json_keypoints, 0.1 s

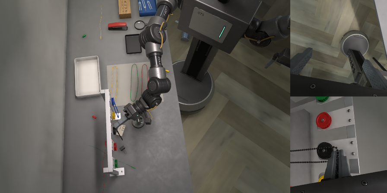R 846 -125 389, 89 -38 -26, 24 -10 97, 3. L 300 386 549, 0 0 -100, 0 -100 0, 110. Base. Camera 987 115 1412, -30 -18 -93, -52 85 0
{"right": {"points": [739.2, -79.5, 420.8, 843.1, -123.5, 378.4, 848.6, -125.8, 400.5]}, "left": {"points": [300.0, 386.0, 668.8, 300.0, 321.1, 548.8, 300.0, 451.1, 548.9]}, "base": [0.0, 0.0, 0.000]}

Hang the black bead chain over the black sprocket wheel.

{"right": {"points": [750.7, -71.6, 421.0, 854.9, -115.5, 379.5, 860.0, -117.1, 399.0]}}
